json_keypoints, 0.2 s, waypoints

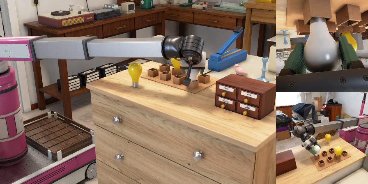R 293 -1064 86, 60 42 -68, -57 82 0, 59. Camera -872 -1907 574, 66 65 -38, 70 -72 -3
{"arm": {"points": [220.7, -1113.7, 167.8, 315.6, -1096.2, 86.3, 270.9, -1031.3, 86.2]}}

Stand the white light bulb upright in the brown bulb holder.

{"arm": {"points": [220.3, -1112.8, 159.2, 320.4, -1103.2, 78.1, 266.0, -1024.3, 76.9]}}
